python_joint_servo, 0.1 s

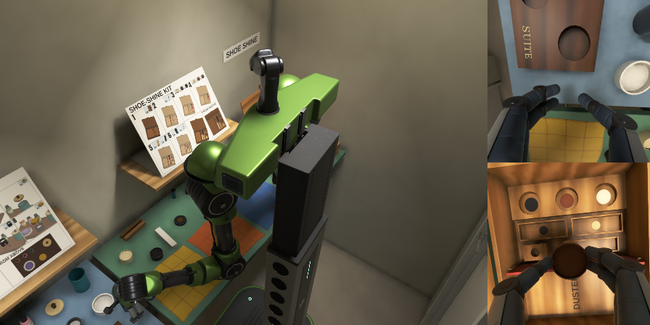R joints 81 9 104 -144 89 -75, 210 -706 953, -2 -25 -97, -100 8 0, 46, tips 0 -31 145, 12 32 146, -12 32 146. L joints 64 -13 126 36 -95 118, 276 476 941, 0 5 -100, 99 -12 -1, 27, tips 0 23 145, 12 -21 146, -12 -22 147. Torso joints 693. Base. Camera -427 843 2240, 41 -64 -66, -84 -54 0
right.servo_j([1.422, 0.158, 1.813, -2.518, 1.546, -1.308])
right.gripper.move(0.046)
right.move_thumb(0.000, -0.031, 0.145)
right.move_index(0.012, 0.032, 0.146)
right.move_middle(-0.012, 0.032, 0.146)
left.servo_j([1.115, -0.221, 2.207, 0.637, -1.660, 2.055])
left.gripper.move(0.027)
left.move_thumb(0.000, 0.023, 0.145)
left.move_index(0.012, -0.021, 0.146)
left.move_middle(-0.012, -0.022, 0.147)
torso.move(0.693)
base.move(0.000, 0.000, 0.000)

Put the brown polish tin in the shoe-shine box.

right.servo_j([1.459, 0.280, 1.591, -2.504, 1.479, -1.399])
right.gripper.move(0.031)
right.move_thumb(0.000, -0.019, 0.142)
right.move_index(0.012, 0.021, 0.144)
right.move_middle(-0.012, 0.021, 0.144)
left.move_thumb(0.000, 0.022, 0.145)
left.move_middle(-0.012, -0.021, 0.147)
